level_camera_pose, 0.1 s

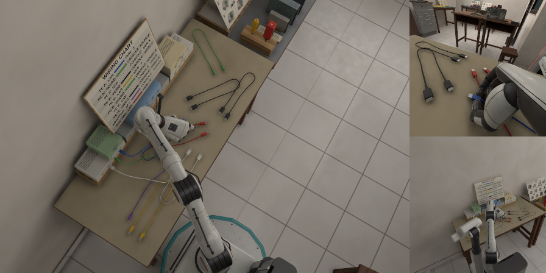R 4 1975 759, 17 90 41, 90 3 -44, 0, tips 24 50 154, 26 81 157, 9 61 93, -14 58 83, -30 58 75. Base. Camera 1973, 5 94 33, 100 -6 0
R501994440517590541590503456000t500500500i500500500m500500500r500500500l500500500 B500500500

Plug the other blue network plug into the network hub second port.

Rt501508497i501493497m500501497r500502498l500501498
